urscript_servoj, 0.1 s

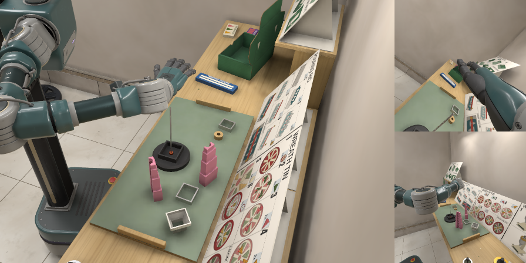R joints 114 80 -113 105 -27 56 108, 463 -206 256, 11 45 -89, 21 86 46, 30, tips 62 99 76, 26 142 98, 4 147 108, -17 136 106, -41 113 94. Torso joints 659. Base. Camera 543 -1042 891, 0 73 -68, 100 3 3
servoj([1.9836, 1.3980, -1.9638, 1.8391, -0.4748, 0.9786, 1.8887])
rq_move(176)
set_thumb([0.062, 0.099, 0.076])
set_index([0.026, 0.142, 0.098])
set_middle([0.004, 0.147, 0.108])
set_ring([-0.017, 0.136, 0.106])
set_little([-0.041, 0.113, 0.094])
set_torso([0.659])
set_base([0.000, 0.000, 0.0000])

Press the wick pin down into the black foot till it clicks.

rq_move(177)
set_thumb([0.056, 0.104, 0.073])
set_index([0.026, 0.144, 0.096])
set_middle([0.004, 0.153, 0.102])
set_ring([-0.018, 0.145, 0.097])
set_little([-0.040, 0.122, 0.086])
